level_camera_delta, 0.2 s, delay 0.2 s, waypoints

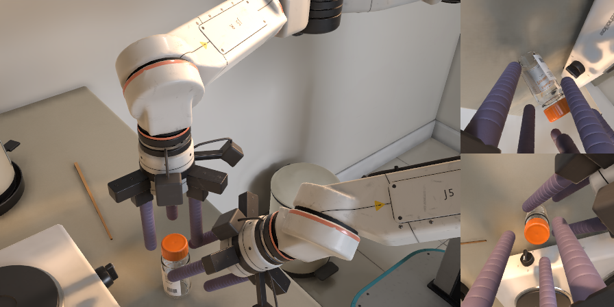R -77 538 518, 0 100 0, 92 0 -38, 56. L -50 603 507, -67 68 28, -65 -36 -67, 60. Camera 665, 0 61 79, 100 -1 0

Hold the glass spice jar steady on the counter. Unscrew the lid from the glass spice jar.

R500511500500500500498 L489513505500500500498
